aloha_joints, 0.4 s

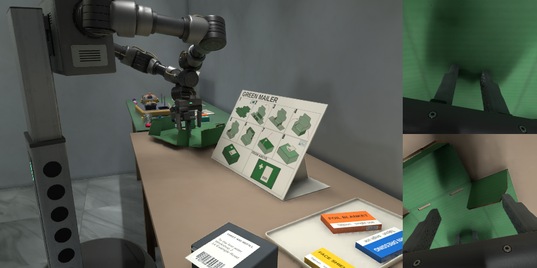R joints 83 17 -113 101 -66 -10 90, 453 -130 876, -2 0 -100, -99 12 2, 90. L joints 65 1 -97 64 -64 -13 52, 502 -13 797, -2 -17 -98, 99 -12 0, 33. Torso joints 827. Base. Camera -247 -1273 1200, 54 80 -26, 83 -56 -2
[1.137, 0.017, -1.689, 1.109, -1.113, -0.224, 0.903, 0.30, 1.454, 0.292, -1.979, 1.762, -1.154, -0.170, 1.573, 0.82, 0.827, 0.000, 0.000, 0.000]

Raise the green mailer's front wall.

[1.122, 0.016, -1.698, 1.100, -1.097, -0.229, 0.893, 0.30, 1.445, 0.273, -2.005, 1.605, -1.107, -0.132, 1.449, 0.82, 0.827, 0.000, 0.000, 0.000]
